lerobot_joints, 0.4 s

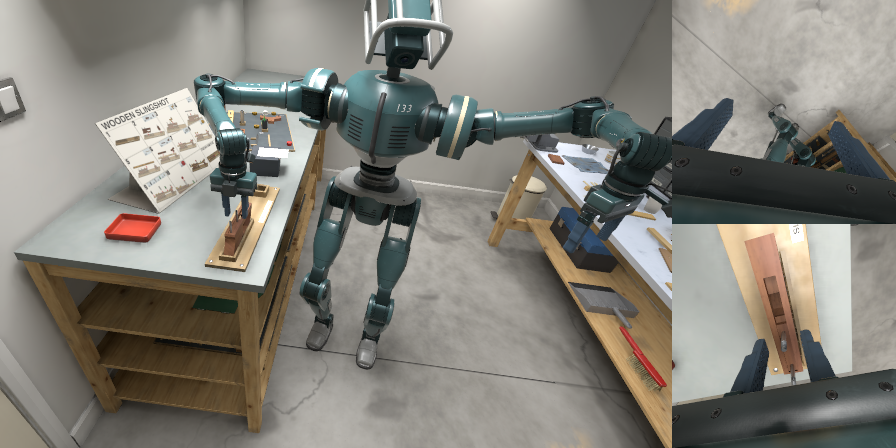R joints 91 68 -96 114 -92 84 -147, 407 -303 108, 1 0 -100, -24 97 0, 38. L joints 8 108 -3 93 -72 95 -133, 353 535 268, -1 0 -100, 71 -71 -1, 110. Torso joints 422. Base. Camera 1116 165 690, -79 -20 -58, -32 94 10
{"right_j1.pos": 90.5, "right_j2.pos": 67.6, "right_j3.pos": -96.5, "right_j4.pos": 114.3, "right_j5.pos": -92.4, "right_j6.pos": 84.1, "right_j7.pos": -146.8, "right_grip.pos": 34, "left_j1.pos": 8.5, "left_j2.pos": 108.4, "left_j3.pos": -3.2, "left_j4.pos": 92.7, "left_j5.pos": -71.8, "left_j6.pos": 95.1, "left_j7.pos": -133.5, "left_grip.pos": 100, "t1.pos": 421.8, "forward.pos": 0.0, "left.pos": 0.0, "turn_left.pos": 0.0}

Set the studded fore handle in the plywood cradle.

{"right_j1.pos": 93.7, "right_j2.pos": 67.8, "right_j3.pos": -93.6, "right_j4.pos": 114.6, "right_j5.pos": -88.9, "right_j6.pos": 88.9, "right_j7.pos": -146.8, "right_grip.pos": 34, "left_j1.pos": 8.5, "left_j2.pos": 108.4, "left_j3.pos": -3.2, "left_j4.pos": 92.7, "left_j5.pos": -71.8, "left_j6.pos": 95.1, "left_j7.pos": -133.5, "left_grip.pos": 100, "t1.pos": 421.8, "forward.pos": 0.0, "left.pos": 0.0, "turn_left.pos": 0.0}
